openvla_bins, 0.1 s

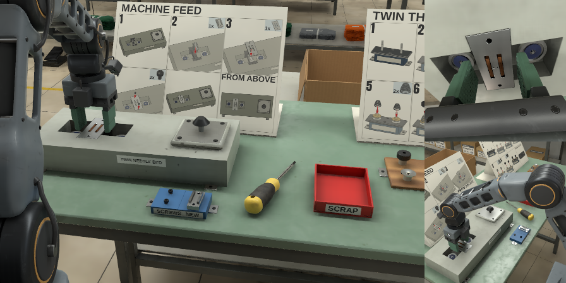R -251 -40 1013, 1 88 47, 98 8 -17, 55. Base. Camera 516, -1 -88 -48

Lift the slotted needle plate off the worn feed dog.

128 128 128 128 128 128 149 128 128 128
